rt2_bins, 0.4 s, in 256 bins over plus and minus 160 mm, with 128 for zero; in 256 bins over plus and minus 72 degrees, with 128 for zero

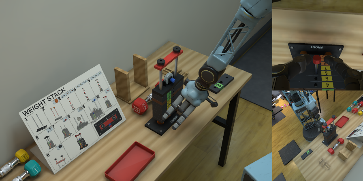R 617 138 117, 35 16 -92, -36 93 3, 30, tips 0 -28 175, 30 120 161, 0 26 178, -30 117 164. Camera -252 825 1186, 67 -35 -66, -49 -87 -4

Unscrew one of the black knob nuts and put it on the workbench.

0 121 127 147 127 128 128 201 128 126 129 128 128 128 128 130 128 128 131 125
